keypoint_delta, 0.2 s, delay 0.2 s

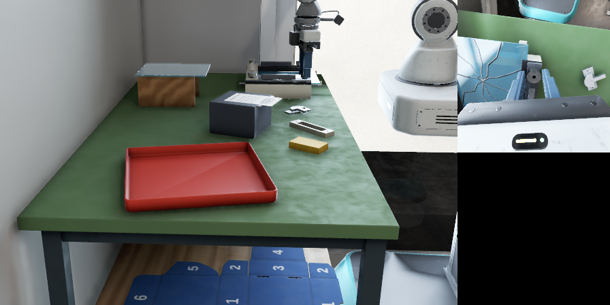R 214 329 1550, 1 100 0, 15 0 -99, 29. Base. Camera 402, 0 34 94, 100 0 0

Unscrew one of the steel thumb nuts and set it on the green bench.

R500501500543499485457499514
